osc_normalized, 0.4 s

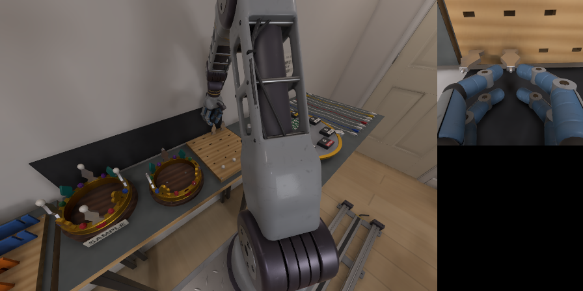R 864 -245 81, 16 1 -99, -1 100 1, 17, tips 18 -16 147, 18 16 147, -18 17 147, -18 -16 146. Camera 301 139 487, 60 -46 -65, -61 -79 0

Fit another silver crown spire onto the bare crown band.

[0.000, -0.005, -0.047, 0.000, 0.000, 0.000, 0.74, 0.000, 0.006, 0.000, 0.000, 0.000, 0.000, 0.000, -0.010, -0.003, 0.000, 0.000, 0.000]
